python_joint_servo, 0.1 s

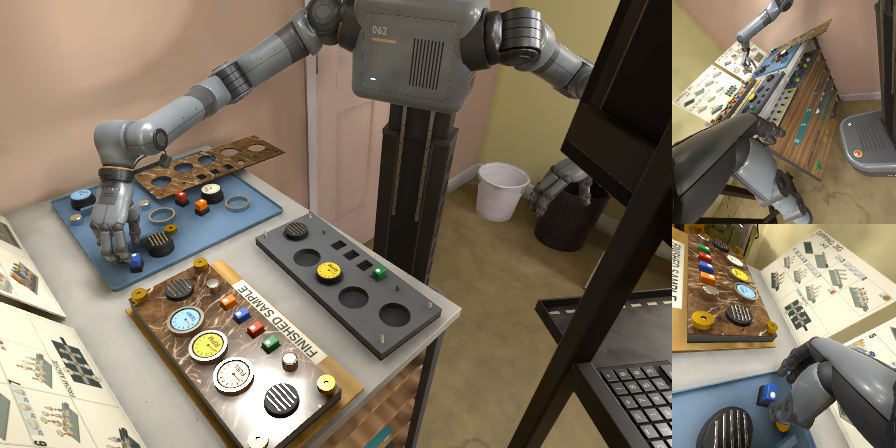R joints 33 51 -24 74 64 -56 -11, 683 -384 942, 0 0 -100, 93 36 0, 38, tips 16 19 124, 26 74 125, 6 74 125, -13 40 67. L joints -56 34 50 143 100 -89 -65, 201 401 1002, 0 0 -100, -50 87 0, 96, tips 17 13 122, 29 -106 123, 6 -107 125, -18 -107 121. Torso joints 737. Base. Camera 1136 294 1533, -73 -33 -60, -43 90 1
right.servo_j([0.576, 0.886, -0.426, 1.296, 1.120, -0.976, -0.197])
right.gripper.move(0.038)
right.move_thumb(0.016, 0.019, 0.124)
right.move_index(0.026, 0.074, 0.125)
right.move_middle(0.006, 0.074, 0.125)
right.move_ring(-0.013, 0.040, 0.067)
left.servo_j([-0.986, 0.588, 0.878, 2.503, 1.748, -1.549, -1.137])
left.gripper.move(0.096)
left.move_thumb(0.017, 0.013, 0.122)
left.move_index(0.029, -0.106, 0.123)
left.move_middle(0.006, -0.107, 0.125)
left.move_ring(-0.018, -0.107, 0.121)
torso.move(0.737)
base.move(0.000, 0.000, 0.000)

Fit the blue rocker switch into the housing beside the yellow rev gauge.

right.servo_j([0.573, 0.869, -0.434, 1.269, 1.123, -0.956, -0.225])
right.gripper.move(0.027)
right.move_thumb(0.016, 0.025, 0.124)
right.move_index(0.025, 0.068, 0.125)
right.move_middle(0.006, 0.069, 0.125)
